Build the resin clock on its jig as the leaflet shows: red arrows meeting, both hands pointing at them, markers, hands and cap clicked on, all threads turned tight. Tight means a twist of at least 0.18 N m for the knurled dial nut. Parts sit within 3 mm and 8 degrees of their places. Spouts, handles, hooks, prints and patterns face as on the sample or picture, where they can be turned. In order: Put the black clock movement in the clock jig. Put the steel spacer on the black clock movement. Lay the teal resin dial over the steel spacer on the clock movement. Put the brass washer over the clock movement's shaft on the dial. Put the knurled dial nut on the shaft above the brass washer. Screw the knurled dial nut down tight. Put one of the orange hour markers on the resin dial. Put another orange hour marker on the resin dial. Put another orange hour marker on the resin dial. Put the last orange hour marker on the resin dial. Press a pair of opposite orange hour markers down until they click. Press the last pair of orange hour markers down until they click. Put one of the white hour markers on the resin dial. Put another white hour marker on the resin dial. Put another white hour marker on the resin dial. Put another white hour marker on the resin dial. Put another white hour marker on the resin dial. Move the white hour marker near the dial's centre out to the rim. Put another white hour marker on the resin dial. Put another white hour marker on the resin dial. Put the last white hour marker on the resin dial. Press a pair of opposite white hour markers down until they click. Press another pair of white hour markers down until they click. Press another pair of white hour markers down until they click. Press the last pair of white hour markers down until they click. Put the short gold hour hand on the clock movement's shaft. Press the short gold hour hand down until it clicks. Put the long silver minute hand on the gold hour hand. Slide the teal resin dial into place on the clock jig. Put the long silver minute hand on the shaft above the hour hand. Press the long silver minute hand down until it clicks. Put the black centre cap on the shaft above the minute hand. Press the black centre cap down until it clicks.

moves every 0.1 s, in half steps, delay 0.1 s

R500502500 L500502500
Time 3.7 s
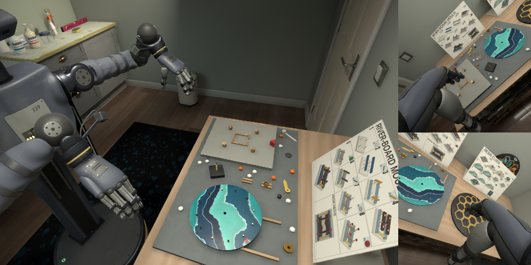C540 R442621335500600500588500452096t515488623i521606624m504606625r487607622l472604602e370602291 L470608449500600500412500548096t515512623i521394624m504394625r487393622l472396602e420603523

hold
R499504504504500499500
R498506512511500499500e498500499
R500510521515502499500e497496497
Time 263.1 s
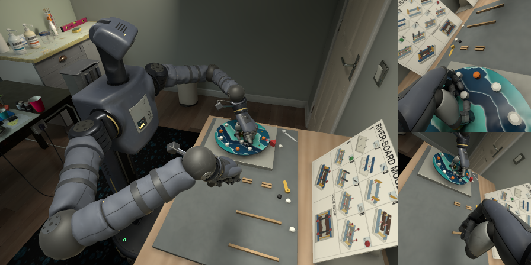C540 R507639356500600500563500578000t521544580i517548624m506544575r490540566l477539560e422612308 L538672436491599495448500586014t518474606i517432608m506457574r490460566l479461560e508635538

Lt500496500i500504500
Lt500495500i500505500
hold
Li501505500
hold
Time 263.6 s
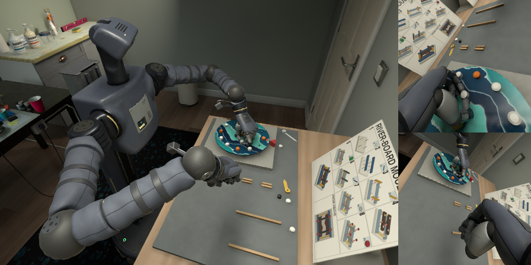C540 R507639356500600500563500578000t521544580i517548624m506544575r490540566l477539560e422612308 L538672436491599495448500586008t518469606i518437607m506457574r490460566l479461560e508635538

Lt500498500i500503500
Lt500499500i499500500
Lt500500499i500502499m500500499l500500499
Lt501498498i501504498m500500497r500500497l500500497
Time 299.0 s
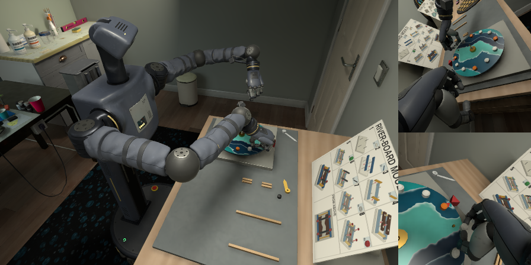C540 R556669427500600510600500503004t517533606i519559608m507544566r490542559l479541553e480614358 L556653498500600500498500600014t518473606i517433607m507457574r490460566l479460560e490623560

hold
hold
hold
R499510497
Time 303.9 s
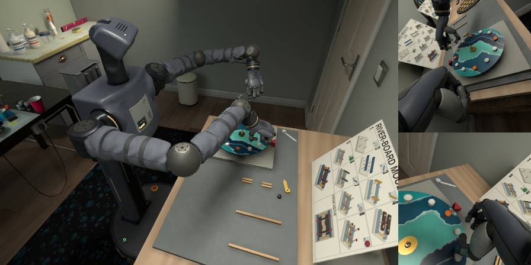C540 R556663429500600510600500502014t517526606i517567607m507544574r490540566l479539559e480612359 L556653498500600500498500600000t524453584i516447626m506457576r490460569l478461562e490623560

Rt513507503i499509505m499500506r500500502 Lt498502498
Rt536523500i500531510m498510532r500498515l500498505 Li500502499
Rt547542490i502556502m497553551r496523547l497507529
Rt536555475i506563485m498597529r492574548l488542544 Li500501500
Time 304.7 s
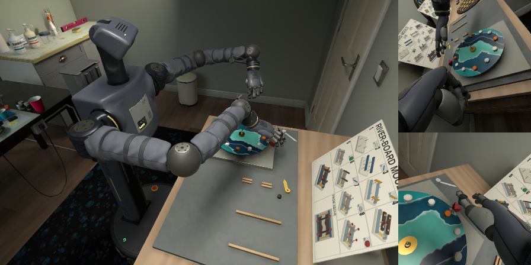C540 R556663429500600510600500502030t562601575i525642599m504650605r482640603l460613594e480612359 L556653498500600500498500600000t521455580i517452624m506456574r490460566l478461560e490623560

Rt497486511i491460527m499455521r501479513l500496503
Rt488471515i490429528m500413501r503431510l507462512
Rt475460509i495424513m502409464r506407477l516429493
Rt467456498i499449501m503443453r506428451l516434467
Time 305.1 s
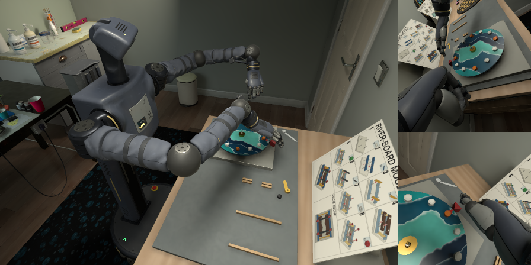C540 R556663429500600510600500502000t552583587i516589628m504579621r485590619l464592604e480612359 L556653498500600500498500600000t521455580i517452624m506456574r490460566l478461560e490623560

Rt476469494i501477497r503471454l506462459
Rt487484495r501496479l505491475
Rt494495496i501496499m500499494r501500493l504500492
Rt496498498i500497499m500500495l501501496 L494502498
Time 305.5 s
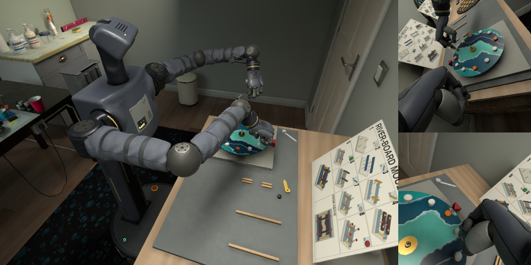C540 R556663429500600510600500502000t524546583i517553626m506544579r490540568l477538564e480612359 L556653498500600500498500600000t521455580i517452624m506456574r490460566l478461560e490623560

R496502501501498498500i500497499l501501496 L483504486498498499500
R494500500500496494500t499499499i500498499 L467508473494496500500
R494500500501496490500t499500499e498504493 L444512453485492500500
R494500500501494490500i500501500 L427516434479490501500
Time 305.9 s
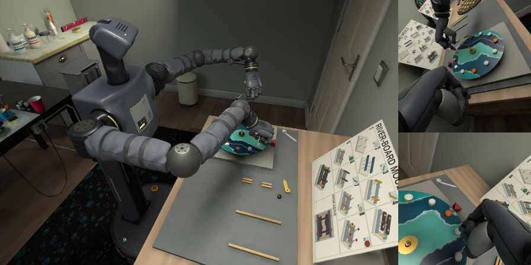C540 R556663429503599510600497504000t522544581i517547624m506544574r490540566l478539560e480612357 L552654493500600497495503600000t521455580i517453624m506456574r490460566l478461560e486622563

R492500499501494490500i500502501 L418520427476488503500
R494502500501494490500i500502501 L417522425475488505500
R494502500502494488500 L417524425475488505500
R494502500502494488500 L422526429476488503500
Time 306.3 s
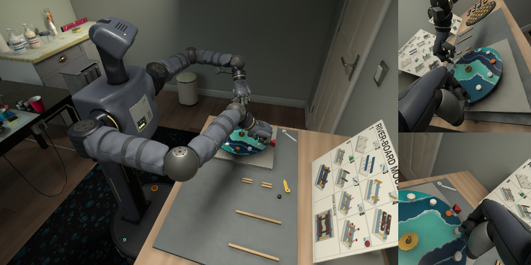C540 R555663429510599511599489508000t521544580i518547624m506544574r490540566l478539560e478613354 L535658477499598480487520597000t521455580i517452624m506456574r490460566l478461560e477620568

R494502500499494489500 L441528447482492503500
R494502500499494489500 L462528467
R494502500501494490500 L482518484
R493502502501494490500 L493508496
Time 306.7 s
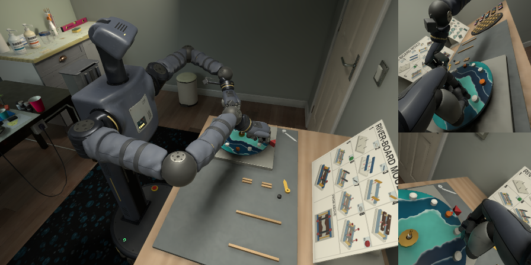C540 R555663429518598512597481513000t521544580i518548625m506544574r490540566l478539560e477615351 L524663467498596471482529594000t521455580i517453624m506456574r490460566l478461560e476620569

R494500500499494489500 L496502501
R493502502499494489500e496506492
R494502500501496490500
R496502501501496492500
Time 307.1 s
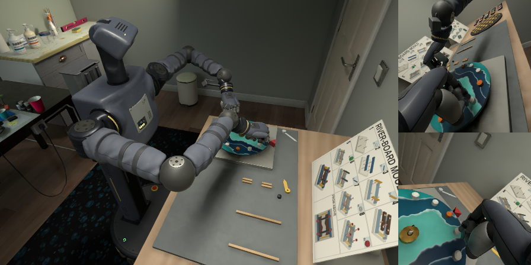C540 R554663429525596513595473517000t521544580i518548625m506544574r490540566l478539560e476616349 L524664466498596470482529594000t521455580i517453624m506456574r490460566l478461560e475620569

R496502501
hold
hold
hold
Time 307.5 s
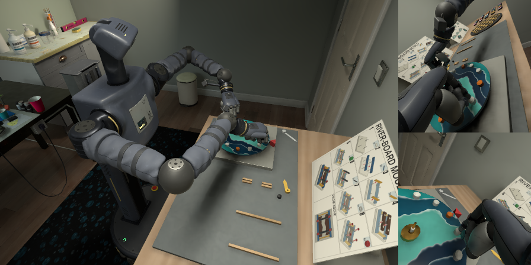C540 R554663429527595514594471518000t521544580i518548625m506544574r490540566l478539560e475617348 L524664466498596470482529594000t521455580i517453624m506456574r490460566l478461560e475620569

R501504498 L497504501498500499500
R503508499 L499508504497500501500
R503512499 L499512504
R500516500 L497514501
R497522501 L497520501
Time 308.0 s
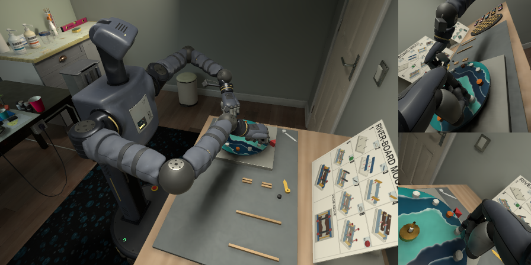C540 R555665428527595513594471518000t521544580i518548625m506544574r490540566l478539560e476618348 L524665467498595469482530594000t521455580i517452624m506456574r490460566l478461560e475620569

R496534501 L497532501i500499500
R497546501 L497544501
R500556500i500498499 L499554502
R502558501i500497499 L499556502
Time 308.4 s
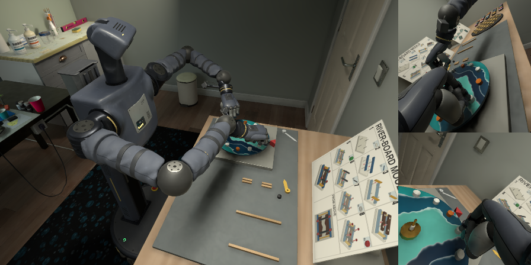C540 R554665429530594514593468518000t521544580i517551625m506544574r490540566l478539560e475621348 L524666466500595468482532593000t521456580i517454624m506456574r490460566l478461560e475620569

R504558499498500508500i500496499
Ri501494498
hold
R506554500 Li500497501
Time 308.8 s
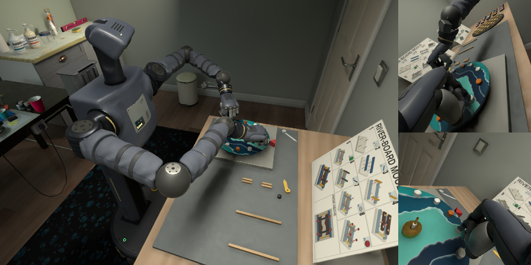C540 R554666429531594515592466518000t521544580i517551625m506544574r490540566l478539560e475621348 L524666466501594467482533593000t521456580i517454624m506456574r490460566l478461560e475620569

R504550501 L499550504
R504532501497500510500e504498508 L499532504
R504512501i501495499e506484508 L499510502i499497501
R502498501 L500498500i499497501
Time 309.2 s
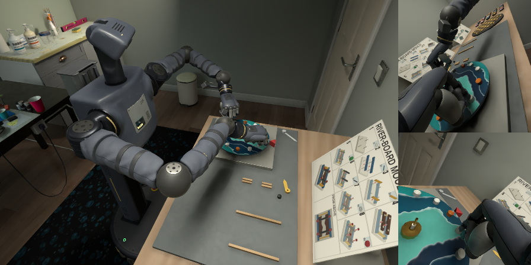C540 R555666429530594514593468518000t521544580i517549625m506544574r490540566l478539560e475619348 L524666467499595468482531593000t521456580i517452625m506456574r490460566l478461560e475620570

R498490499i500496499 L500488500i499497501
R492484498499496502500 L505482504i500498500
R487482496500492500500i500501500 L514480509i500501500
R474488490500484500500 L534490519e520508490
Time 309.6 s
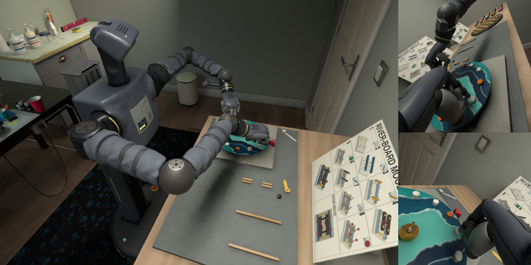C540 R554663428527595514593470520000t521544580i518545624m506544574r490540566l478539560e475616347 L525663467497595469482530594000t521456580i517451625m506456574r490460566l478461560e475621569

R463496484500476500500 L551502525i500503499e525514487
R459502478500474500500 L545510523i500501500e525514487
R459506478500474500500 L529512516
R467508485500480500500 L512508508
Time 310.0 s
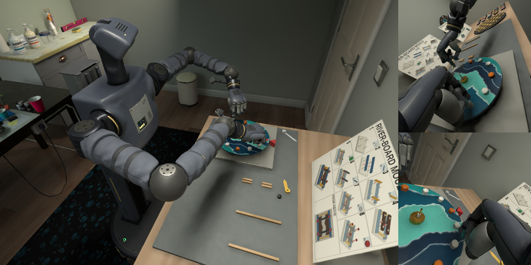C540 R547662425525595518589470535000t521544580i518545624m506544574r490540566l478539560e469614338 L534663472497595469482530594000t521456580i517452625m506456574r490460566l478461560e478621568

R476510490500488500500
R487510496
R494506500
hold
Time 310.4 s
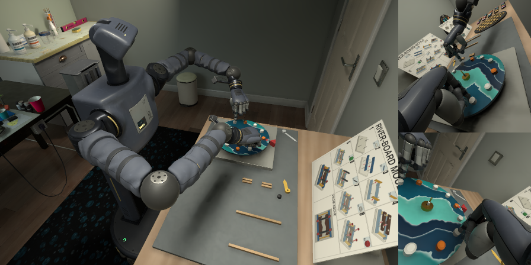C540 R543663423523595520586470542000t521544580i518545624m506544574r490540566l478539560e467614335 L535663472498595469482530594000t521456580i517451625m506456574r490460566l478461560e478622568

hold
R501504503499500502500 L495504503
R503508503 L494508504
R503512505 L495512503
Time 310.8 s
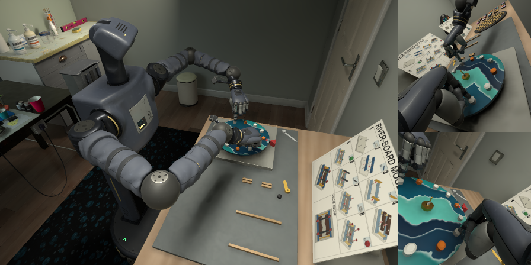C540 R544664423522595520586471542000t521544580i518545624m506544574r490540566l478539560e467614336 L535664472498595469482530594000t521456580i517451625m506456574r490460566l478461560e478621568

R499518504 L497516501
R497524501 L497524501
R496532499 L497532501i500501500
R498544499 L497544501502500501500
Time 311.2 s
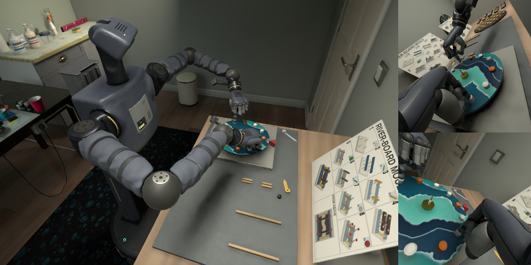C540 R544665424524595520585470542000t521544580i518546624m506544574r490540566l478539560e468617336 L535665472499595468482531593000t521456580i517451625m506456574r490460566l478461560e478622568

R500554500i499502501 L499554502
R500556500 L499556502
Ri499502501
Ri500501500
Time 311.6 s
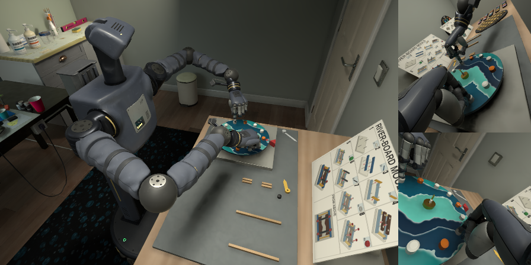C540 R543666423526594521585467542000t521544580i517549625m506544574r490540566l478539560e467619336 L535666472501595468482532593000t521456580i517452625m506456574r490460566l478461560e478622568

hold
Ri500499500
R506560500 L501556503
R506562500i500498499 L503554503
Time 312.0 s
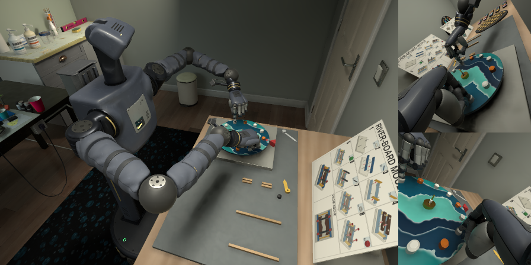C540 R543665423526594521584467542000t521544580i517550625m506544574r490540566l478539560e467619336 L535666472501595467482532593000t521456580i517452625m506456574r490460566l478461560e478622568

R504564499
R505566497i500498499 L505552504
R501568496 L504552508
R500566494 L505552510
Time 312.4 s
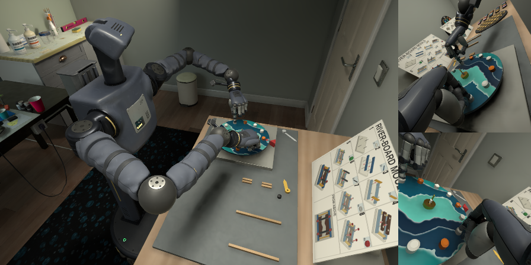C540 R543666423527594522584466542000t521544580i517551625m506544574r490540566l478539560e466620335 L535666473500594467482532593000t521456580i517450625m506456574r490460566l478461560e478622568

R504566493i501496499 L508552507
R513566494e509508511 L514550502i501505498
R518566495i501493498 L514550496i501506498
R519566500 L511550493
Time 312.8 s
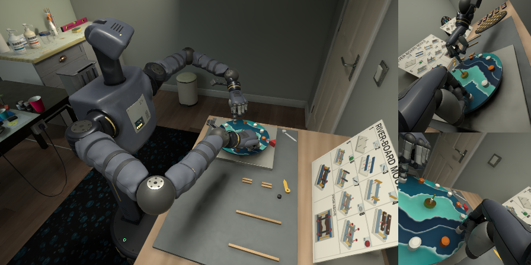C540 R543666423527594522584466542000t521544580i517552626m506544574r490540566l478539560e466619335 L535666473500594467482532593000t521456580i517450625m506456574r490460566l478461560e478622568

R513566504i501494498 L506552496i501504499
R506566506i501494498 L500552500
R501566504 L496552505i500502499
R495566503 L495552509i500501499
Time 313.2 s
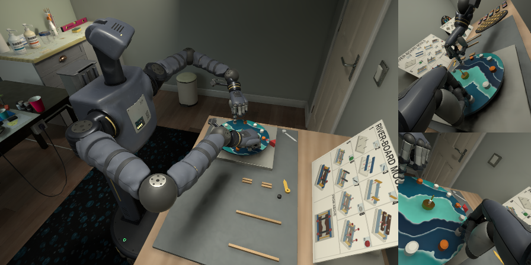C540 R544666423527594522584466542000t521544580i517547624m506544574r490540566l478539560e467618336 L535666472501595468482532593000t521456580i517453624m506456574r490460566l478461560e478622568

R494566498i500497499 L498552512
R497566495 L503552511i500502499
R503564497i501495498 L505552504i500501499
R509564499i501493498 L507552498i501506498
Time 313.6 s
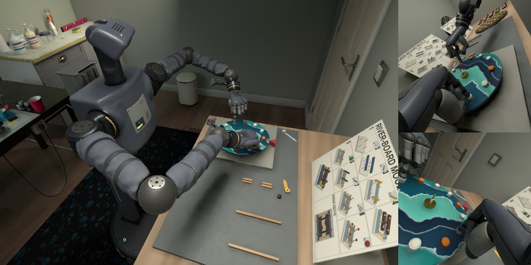C540 R543666423527594522584466542000t521544580i517551625m506544574r490540566l478539560e466619335 L534666473500594467482532593000t521456580i516447626m506456574r490460566l478461560e477622568

hold
R506564500i501494498 L506552500i501504499
Ri501494498 Li501508498
Ri501493498 Li501508498
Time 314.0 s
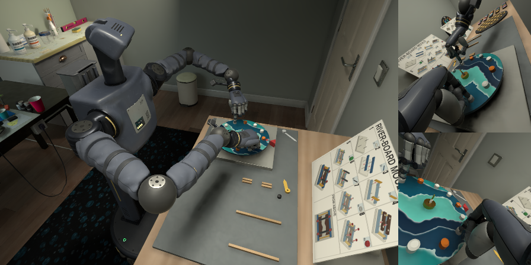C540 R543666423527594522584466542000t521544580i517550625m506544574r490540566l478539560e467619336 L535666473500594467482532593000t521456580i517449625m506456574r490460566l478461560e478622568

R506562500i501492497 L505550504i501508497
R506538500 L503532503
R504512499i501492497 L501512503i501508497
R504498501 L500500500
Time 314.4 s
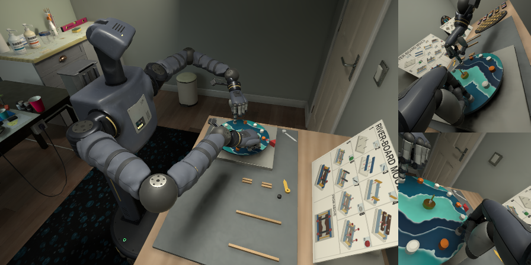C540 R544665423524595521585469542000t521544580i517546624m506544574r490540566l478539560e467617336 L535665473498595468482531593000t521456580i517451625m506456574r490460566l478461560e478622568

R499488502i501493498 L500490500i501507498
R486482504 L504482499i501507497
R470480509i500499500 L517480493i500498501
R446490516i499506502e496496494 L545488485i500499500
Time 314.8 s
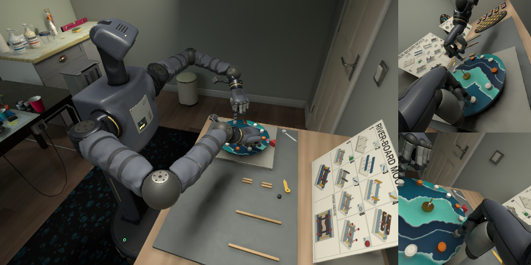C540 R543662424522595520586471542000t521544580i518541622m506544574r490540566l478539560e467615336 L536663472498595470482529594000t521456580i518457623m506456574r490460566l478461560e478622568

R427498523e492500491 L570498478
R416506526i500502501e492510491 L581504476i500498501
R416510526e494518492 L577508476i500498501
R437510520e499514497 L557508480
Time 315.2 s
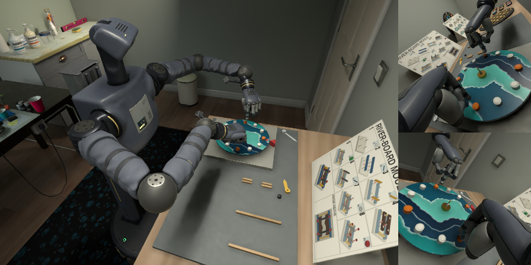C540 R526662429523595520586471542000t521544580i518546624m506544574r490540566l478539560e465615333 L553662467497595470482529594000t521456580i518454624m506456574r490460566l478461560e492630558

R458514514i499502501 L533514488i499498501
R479512508 L514512496
R491508503 L504506501
hold
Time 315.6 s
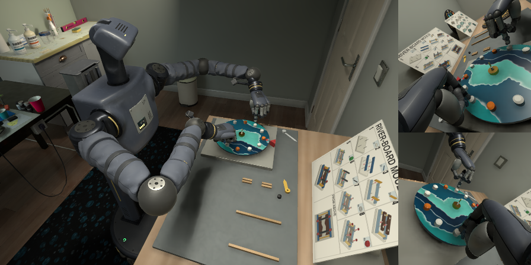C540 R521663431522595520586471542000t521544580i517548624m506544574r490540566l478539560e465617333 L558663465497595470482529594000t521456580i517453624m506456574r490460566l478461560e495632554

hold
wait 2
R499504502
hold
hold
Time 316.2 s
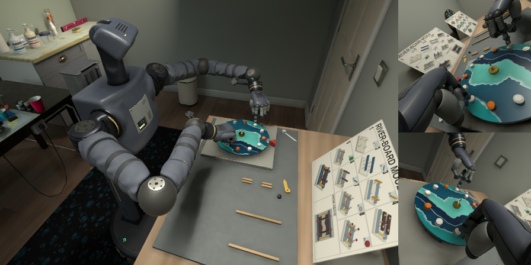C540 R521663431522595520586471542000t521544580i517548625m506544574r490540566l478539560e465617333 L558663465498595470482529594000t521456580i517453624m506456574r490460566l478461560e495632554

hold
R497506501 L497504495
R499508504 L498508493
R499512502 L497512495
R497516501 L498516499
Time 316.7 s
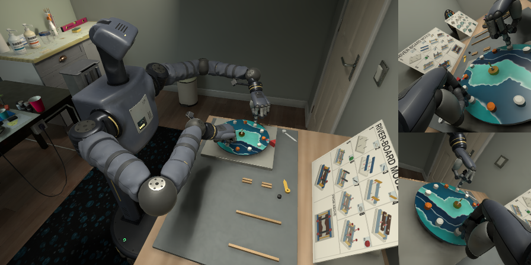C540 R521664431522595520586471542000t521544580i517548625m506544574r490540566l478539560e465618334 L558664464498595470482529594000t521456580i517453624m506456574r490460566l478461560e496632554

R496524501 L497524501
R496536501i500499500 L497530501
R498548499 L497542501
R500558500 L500552500i500498501
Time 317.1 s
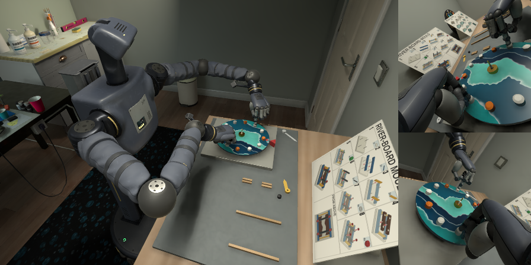C540 R521665431524595520585469542000t521544580i517549625m506544574r490540566l478539560e465620334 L558665464499595469482530594000t521456580i517453624m506456574r490460566l478461560e496633554

R502558501i500498500 L500554500
Ri500499500
Ri501497499 L502556501
Ri501495499
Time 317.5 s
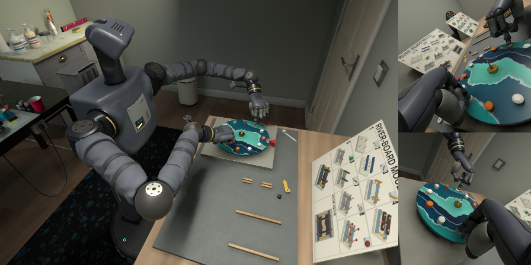C540 R520666431527594521584466542000t521544580i517551626m506544574r490540566l478539560e464622333 L558665464501595467482532593000t521456580i517453624m506456574r490460566l478461560e495634554

Ri501494498
R506558502 L502558501
R504558501i501496499 L502560501
R503558499i501496499 L502564501
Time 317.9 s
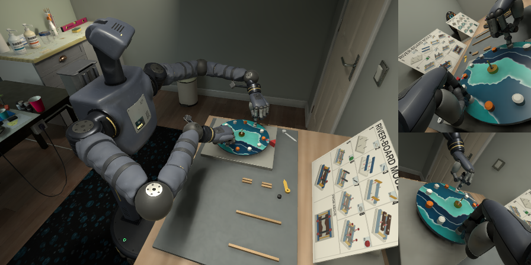C540 R520666431527594521584466542000t521544580i517550625m506544574r490540566l478539560e464622333 L558666464501594467482532593000t521456580i517452624m506456574r490460566l478461560e495634554

R501558498 L503566503
R501556498i501494498 L502566507
R499556497i501492497 L503564509i500499500
R506556496i502490497 L507564504e511510487
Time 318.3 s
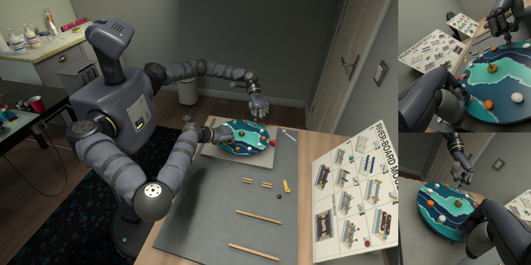C540 R519666431527594522584466542000t521544580i516554626m506544574r490540566l478539560e464623332 L558666465501594467482533593000t521456580i517449625m506456574r490460566l478461560e495634554

R513556494i502489497 L511564499
R518556497i502487496 L513564494
R518556504i502487496 L509564490i500503499
R513556506i502486495 L504564493i500502499
